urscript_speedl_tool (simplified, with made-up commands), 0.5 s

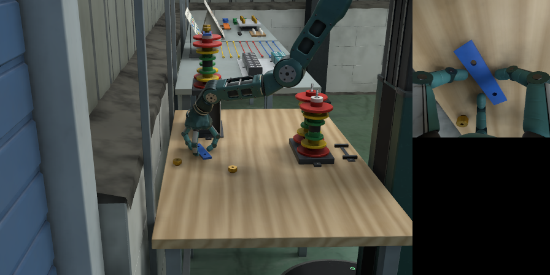R -33 645 1610, 0 100 -1, 74 0 -67, 55, tips 0 -35 141, 31 18 142, -31 18 141. Base. Camera 650, 0 35 94, 100 1 0

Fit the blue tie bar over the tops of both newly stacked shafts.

speedl(in_tool([0.001, 0.000, 0.015, 0.00, 0.00, 0.00]), a=5)
rq_move(206)
set_thumb([0.000, 0.012, -0.005])
set_index([-0.020, -0.010, -0.007])
set_middle([0.015, -0.010, -0.006])
set_base([0.000, 0.000, 0.000])
